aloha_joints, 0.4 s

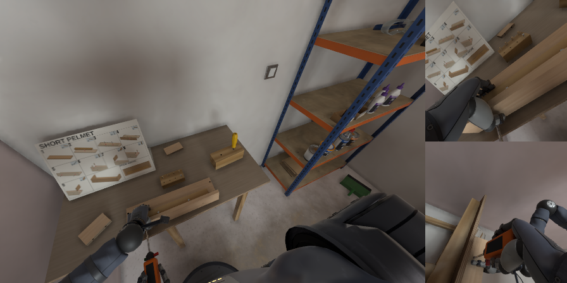R joints -1 -3 -89 47 -125 -69 60, 254 151 867, 100 3 3, -4 97 25, 36, tips 5 20 123, 22 68 125, 5 73 125, -12 75 121, -27 69 109. L joints 20 37 -66 107 -3 -67 72, 431 131 883, 2 0 -100, -100 1 -2, 52, tips 14 -22 124, 21 -88 125, 4 -89 126, -13 -90 122, -27 -90 109. Torso joints 890. Base. Camera 124 -32 1603, 63 -28 -72, -41 -91 0
[0.346, 0.646, -1.150, 1.873, -0.055, -1.165, 1.253, 0.54, 0.014, -0.022, 0.124, 0.021, -0.088, 0.125, 0.004, -0.089, 0.126, -0.013, -0.090, 0.122, -0.027, -0.090, 0.109, -0.021, -0.057, -1.555, 0.823, -2.188, -1.208, 1.045, 0.37, 0.005, 0.020, 0.123, 0.022, 0.068, 0.125, 0.005, 0.073, 0.125, -0.012, 0.075, 0.121, -0.027, 0.069, 0.109, 0.890, 0.000, 0.000, 0.000]

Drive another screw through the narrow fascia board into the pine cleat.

[0.330, 0.647, -1.155, 1.884, -0.061, -1.175, 1.265, 0.39, 0.020, -0.065, 0.105, 0.021, -0.052, 0.119, 0.004, -0.066, 0.122, -0.013, -0.082, 0.122, -0.028, -0.088, 0.110, -0.002, -0.046, -1.548, 0.844, -2.177, -1.191, 1.060, 0.21, 0.018, 0.055, 0.112, 0.020, 0.055, 0.121, 0.005, 0.063, 0.123, -0.012, 0.071, 0.121, -0.027, 0.069, 0.109, 0.891, 0.000, 0.000, 0.000]
